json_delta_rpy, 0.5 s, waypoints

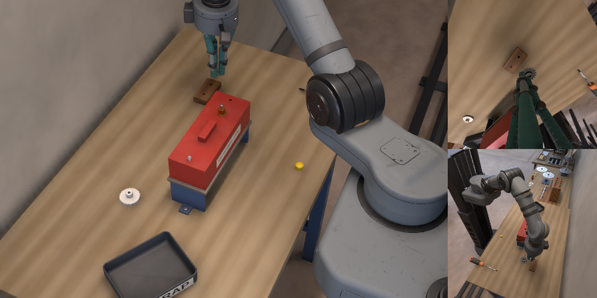R 560 -325 94, -1 1 -100, -15 -99 -1, 8. Base. Camera 70 694 1059, 28 -61 -74, -91 -42 0

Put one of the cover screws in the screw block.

{"arm": {"position": {"x": 27.7, "y": -35.5, "z": -42.7}, "rotation": {"roll": -0.3, "pitch": -0.2, "yaw": -45.6}, "grip": 0.04}}
